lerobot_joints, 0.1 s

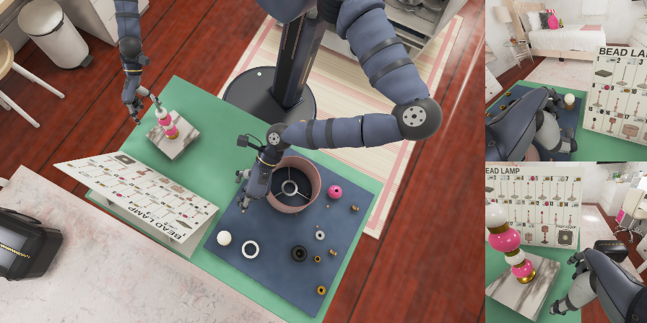R joints 67 33 -110 78 54 -7 72, 571 -49 69, -13 56 -82, 97 23 0, 59, tips 15 -4 125, 15 97 125, 6 43 75, -10 41 66, -22 39 59. L joints 81 79 -118 119 9 -53 149, 499 392 173, 46 -30 -84, -55 -83 0, 24, tips 16 -19 107, 17 -72 107, 6 -43 74, -10 -40 66, -22 -40 59. Torso joints 743. Base. Camera 602 554 1081, -18 -24 -95, -80 60 0
{"right_j1.pos": 67.2, "right_j2.pos": 32.6, "right_j3.pos": -109.7, "right_j4.pos": 78.3, "right_j5.pos": 54.5, "right_j6.pos": -7.1, "right_j7.pos": 71.5, "right_grip.pos": 62, "right_thumb_x.pos": 15.0, "right_thumb_y.pos": -4.0, "right_thumb_z.pos": 124.8, "right_index_x.pos": 15.1, "right_index_y.pos": 97.4, "right_index_z.pos": 125.4, "right_middle_x.pos": 6.2, "right_middle_y.pos": 43.4, "right_middle_z.pos": 74.6, "right_ring_x.pos": -9.8, "right_ring_y.pos": 40.7, "right_ring_z.pos": 66.2, "right_little_x.pos": -21.6, "right_little_y.pos": 39.2, "right_little_z.pos": 59.2, "left_j1.pos": 80.6, "left_j2.pos": 79.2, "left_j3.pos": -118.1, "left_j4.pos": 118.6, "left_j5.pos": 9.4, "left_j6.pos": -53.1, "left_j7.pos": 148.9, "left_grip.pos": 25, "left_thumb_x.pos": 15.8, "left_thumb_y.pos": -18.7, "left_thumb_z.pos": 107.4, "left_index_x.pos": 16.7, "left_index_y.pos": -72.4, "left_index_z.pos": 107.1, "left_middle_x.pos": 6.4, "left_middle_y.pos": -43.5, "left_middle_z.pos": 74.3, "left_ring_x.pos": -9.8, "left_ring_y.pos": -40.2, "left_ring_z.pos": 65.9, "left_little_x.pos": -21.6, "left_little_y.pos": -39.6, "left_little_z.pos": 59.3, "t1.pos": 742.7, "forward.pos": 0.0, "left.pos": 0.0, "turn_left.pos": 0.0}

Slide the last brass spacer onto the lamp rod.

{"right_j1.pos": 67.3, "right_j2.pos": 32.6, "right_j3.pos": -109.7, "right_j4.pos": 78.3, "right_j5.pos": 54.5, "right_j6.pos": -7.1, "right_j7.pos": 71.5, "right_grip.pos": 62, "right_thumb_x.pos": 14.9, "right_thumb_y.pos": -4.0, "right_thumb_z.pos": 124.8, "right_index_x.pos": 15.2, "right_index_y.pos": 96.9, "right_index_z.pos": 125.0, "right_middle_x.pos": 6.2, "right_middle_y.pos": 43.4, "right_middle_z.pos": 74.7, "right_ring_x.pos": -9.8, "right_ring_y.pos": 40.7, "right_ring_z.pos": 66.4, "right_little_x.pos": -21.4, "right_little_y.pos": 39.2, "right_little_z.pos": 59.2, "left_j1.pos": 79.5, "left_j2.pos": 81.8, "left_j3.pos": -119.2, "left_j4.pos": 113.2, "left_j5.pos": 8.7, "left_j6.pos": -51.3, "left_j7.pos": 154.1, "left_grip.pos": 27, "left_thumb_x.pos": 16.8, "left_thumb_y.pos": -18.7, "left_thumb_z.pos": 106.4, "left_index_x.pos": 16.7, "left_index_y.pos": -72.9, "left_index_z.pos": 107.3, "left_middle_x.pos": 6.4, "left_middle_y.pos": -43.7, "left_middle_z.pos": 74.7, "left_ring_x.pos": -9.8, "left_ring_y.pos": -40.0, "left_ring_z.pos": 66.3, "left_little_x.pos": -21.4, "left_little_y.pos": -39.7, "left_little_z.pos": 59.5, "t1.pos": 742.2, "forward.pos": 0.0, "left.pos": 0.0, "turn_left.pos": 0.0}
